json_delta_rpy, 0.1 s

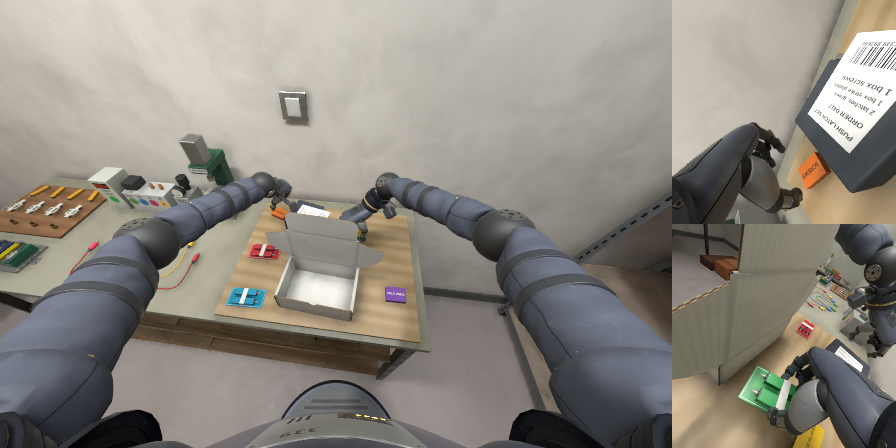R 570 -50 89, -21 -2 -98, -7 100 0, 27, tips 15 17 124, 15 73 125, 6 45 63, -10 42 56, -22 42 50. L 758 216 93, 20 36 -91, -88 48 0, 37, tips 15 -11 124, 15 -83 125, 6 -43 75, -9 -40 66, -21 -39 60. Base. Head 0 49. Camera 128 0 684, 66 0 -75, 0 -100 0

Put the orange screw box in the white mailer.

{"right": {"position": {"x": 0.1, "y": 0.2, "z": 0.9}, "grip": 0.12}, "left": {"position": {"x": 0.3, "y": 0.4, "z": -1.6}}}
